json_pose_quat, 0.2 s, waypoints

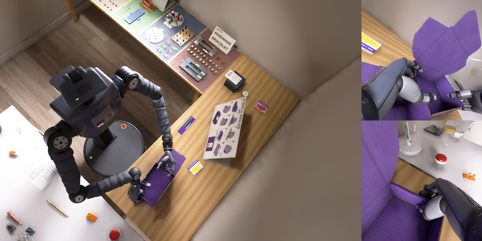R 512 -151 43, 38 17 -91, 20 -98 -10, 4, tips 15 39 122, 23 58 123, 4 58 123, -12 58 121, -28 61 109. L 507 56 66, 14 -98 -13, -99 -14 -1, 45, tips 27 -6 125, 20 -88 126, 6 -43 72, -10 -41 64, -21 -39 58. Base. Camera 630 -170 1683, -16 33 -93, 75 65 10
{"right": {"position": [0.512, -0.151, 0.043], "rotation": [0.070, -0.973, -0.087, -0.201], "gripper": 0.004, "thumb": [0.015, 0.039, 0.122], "index": [0.023, 0.058, 0.123], "middle": [0.004, 0.058, 0.123], "ring": [-0.012, 0.058, 0.121], "little": [-0.028, 0.061, 0.109]}, "left": {"position": [0.507, 0.056, 0.066], "rotation": [0.428, 0.567, -0.496, 0.500], "gripper": 0.045, "thumb": [0.027, -0.006, 0.125], "index": [0.020, -0.088, 0.126], "middle": [0.006, -0.043, 0.072], "ring": [-0.010, -0.041, 0.064], "little": [-0.021, -0.039, 0.058]}, "base": [0.000, 0.000, 0.000]}

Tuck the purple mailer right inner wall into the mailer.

{"right": {"position": [0.513, -0.152, 0.042], "rotation": [0.143, -0.969, -0.071, -0.190], "gripper": 0.000, "thumb": [0.018, 0.069, 0.107], "index": [0.019, 0.039, 0.116], "middle": [0.004, 0.051, 0.121], "ring": [-0.012, 0.056, 0.120], "little": [-0.028, 0.059, 0.109]}, "left": {"position": [0.507, 0.060, 0.051], "rotation": [0.430, 0.573, -0.491, 0.495], "gripper": 0.049, "thumb": [0.015, -0.003, 0.124], "index": [0.015, -0.091, 0.125], "middle": [0.006, -0.043, 0.073], "little": [-0.021, -0.040, 0.059]}}
